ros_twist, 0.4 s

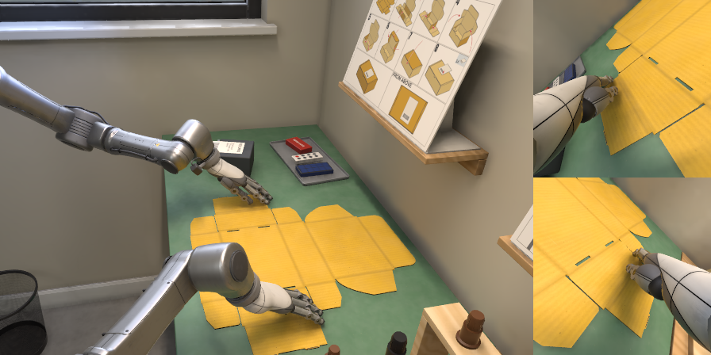R 640 -244 795, -8 -1 -100, 99 14 -8, 42, tips 30 104 101, 30 158 100, 4 168 108, -19 157 105. L 676 191 796, -8 1 -100, -99 10 8, 39, tips 30 -104 101, 29 -153 107, 5 -167 108, -19 -156 106. Base. Camera 445 -803 1495, 28 82 -51, 95 -30 3

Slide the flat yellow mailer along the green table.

right_twist: {linear: {x: -0.120, y: 0.075, z: -0.002}, angular: {x: 0.00, y: 0.00, z: 0.00}}
right_gripper: {position: 0.038}
right_thumb: {thumb_x: 0.000, thumb_y: 0.000, thumb_z: 0.000}
right_index: {index_x: -0.003, index_y: -0.010, index_z: 0.018}
right_middle: {middle_x: 0.001, middle_y: -0.007, middle_z: 0.005}
right_ring: {ring_x: 0.000, ring_y: 0.000, ring_z: 0.000}
left_twist: {linear: {x: -0.120, y: 0.072, z: 0.001}, angular: {x: 0.00, y: 0.00, z: 0.00}}
left_gripper: {position: 0.038}
left_thumb: {thumb_x: 0.000, thumb_y: 0.000, thumb_z: 0.000}
left_index: {index_x: 0.003, index_y: -0.010, index_z: -0.016}
left_middle: {middle_x: -0.001, middle_y: 0.005, middle_z: 0.005}
left_ring: {ring_x: 0.000, ring_y: 0.000, ring_z: 0.000}
cmd_vel: {linear: {x: 0.000, y: 0.000}, angular: {z: 0.000}}
